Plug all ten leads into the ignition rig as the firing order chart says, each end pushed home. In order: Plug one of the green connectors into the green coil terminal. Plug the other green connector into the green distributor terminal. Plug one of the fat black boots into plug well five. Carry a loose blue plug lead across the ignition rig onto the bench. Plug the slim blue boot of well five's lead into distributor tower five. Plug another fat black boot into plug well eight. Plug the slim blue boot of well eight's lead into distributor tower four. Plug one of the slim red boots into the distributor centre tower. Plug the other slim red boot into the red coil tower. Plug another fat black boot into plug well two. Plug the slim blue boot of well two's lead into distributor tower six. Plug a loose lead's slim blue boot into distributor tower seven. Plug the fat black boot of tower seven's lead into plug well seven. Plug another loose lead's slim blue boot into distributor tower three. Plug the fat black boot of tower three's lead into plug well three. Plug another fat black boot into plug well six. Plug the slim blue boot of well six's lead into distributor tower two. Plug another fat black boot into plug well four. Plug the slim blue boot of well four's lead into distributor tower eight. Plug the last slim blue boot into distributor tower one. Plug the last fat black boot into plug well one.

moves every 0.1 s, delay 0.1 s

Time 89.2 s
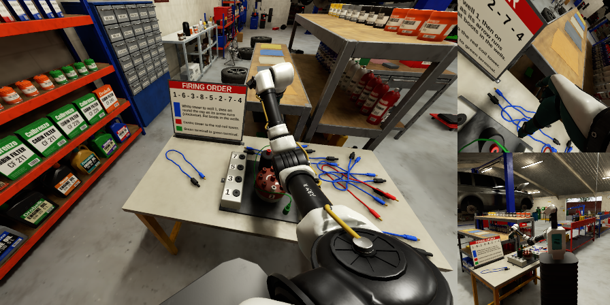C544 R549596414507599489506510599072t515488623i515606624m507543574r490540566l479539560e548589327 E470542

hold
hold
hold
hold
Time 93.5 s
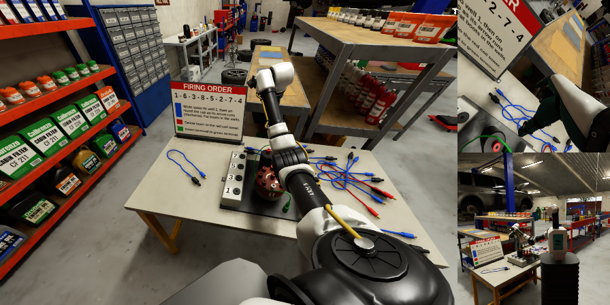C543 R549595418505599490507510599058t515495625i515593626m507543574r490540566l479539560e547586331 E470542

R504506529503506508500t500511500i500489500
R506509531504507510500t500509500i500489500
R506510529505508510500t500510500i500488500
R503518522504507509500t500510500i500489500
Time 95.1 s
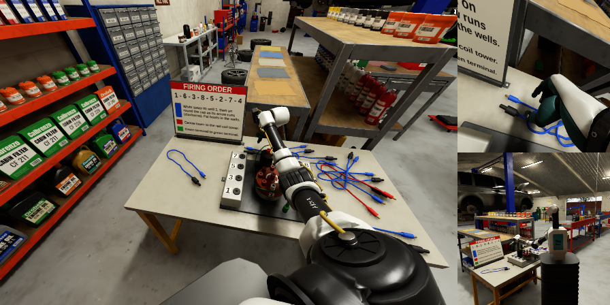C543 R546638421472596495527513595020t515522624i515572626m506543574r490540566l478539560e555602319 E470542

R496518492499500501500
R498509496
hold
hold
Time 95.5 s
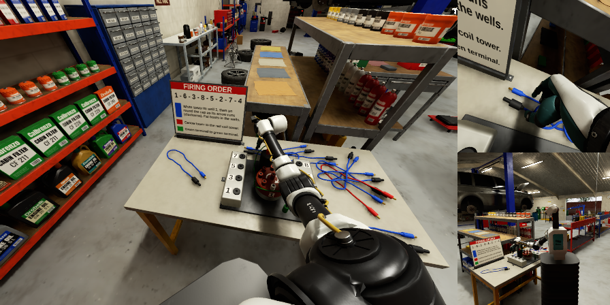C543 R545644419471596494527514595020t515522624i515572626m506543574r490540566l478539560e555605317 E470542

R493502496502501495500
R486507494505503491500
R480513493506504490500
R481515494506503490500
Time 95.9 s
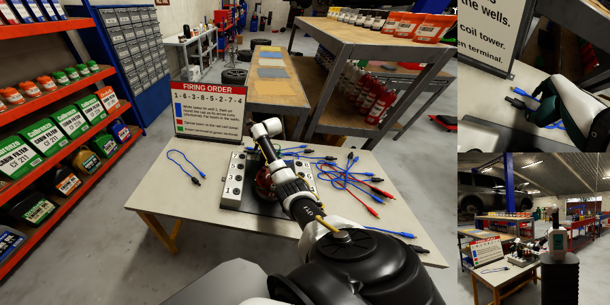C543 R541647418480598500531506595020t515522624i515572626m506543574r490540566l478539560e550609314 E470542

R485519497504502492500
R491520499
R496517500501501499500
R498513499
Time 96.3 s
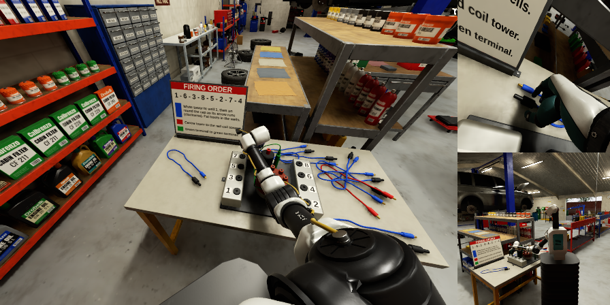C543 R537655418487599504534501594020t515522624i515572626m506543574r490540566l478539560e544613312 E470542

R499506498
hold
hold
Rt500505500i500494500
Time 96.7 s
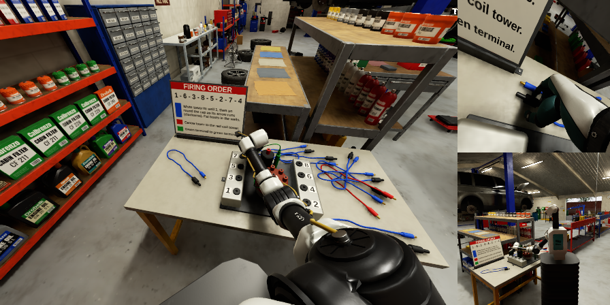C543 R537657418487599504534501594020t515522624i515572626m506543574r490540566l478539560e543613312 E470542

hold
R500499499i500494500
Rt500504500i500494500
Rt500503500i500494500
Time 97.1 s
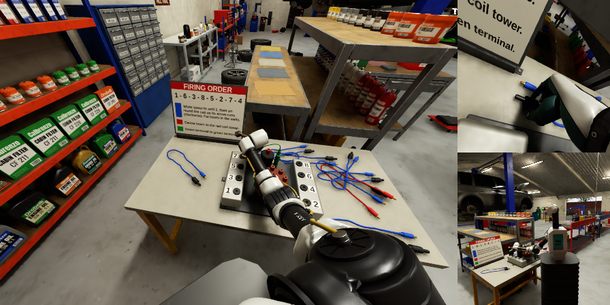C543 R537658418487599504534501594012t515527624i515565626m506543574r490540566l478539560e543613312 E470542

R499497499t500503500i501494500
Rt500501500i500497499
Rt502517495i503482493m500500498r500500498l501500498
Rt504533486i506468484m500500497r500500497l501500497
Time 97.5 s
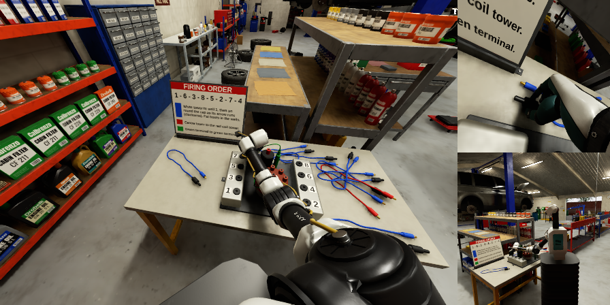C543 R537658418487599504534501594009t515528624i515561625m506543574r490540566l479539560e543613312 E470542

Rt506544477i509460475
Ri509461476m500500497r500500497l501500497
Ri509460475m500500497r500500497
Rm500500497l501500498
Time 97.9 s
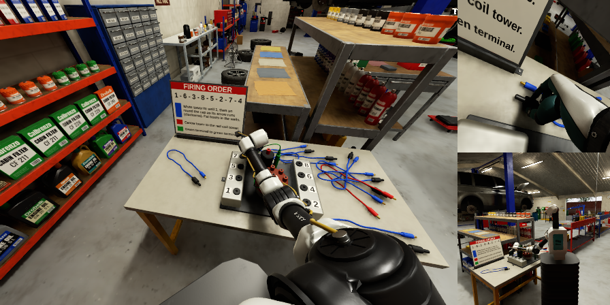C543 R537658418487599504534501594006t516531623i515562625m507544570r490540562l479539556e543613312 E470542

Rt505540479i509458475m500500497r500500497l500500498
hold
Rm500500497r500501497l500500498
hold
Ri509457474m500500497r500501498l500501498
hold
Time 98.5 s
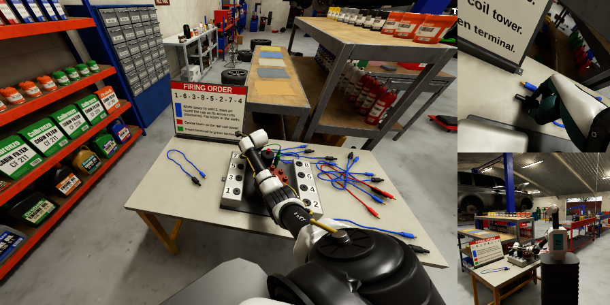C543 R537658418487599504534501594006t515532623i516562625m507544565r490541558l479540552e543613312 E470542

Rm500501497r500501498
hold
Rr499501499l500501499
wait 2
R506488500r500502499l500501500
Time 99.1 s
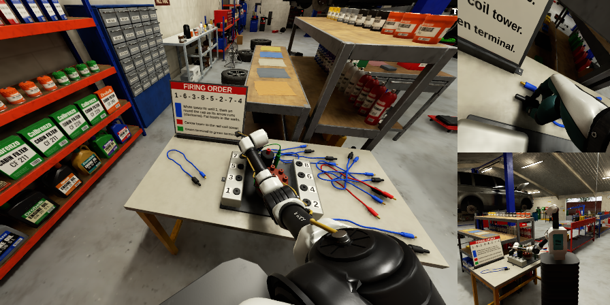C543 R537658418487599504534501594006t515532623i516562625m507545563r490542556l478541551e543613312 E470542

R512475502501500499500
R519462508501500498500
R521455515500499496500
R520452524500498494500
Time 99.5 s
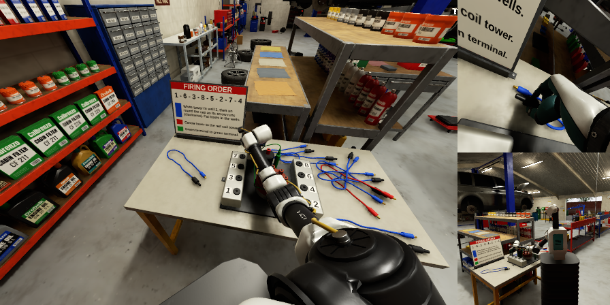C543 R542647420489599505534499594006t515532623i516562625m507545563r490543556l478542551e547608316 E470542

R515453529499496493500
R507453529498493490500
R501450527498490488500
R497447518498489486500
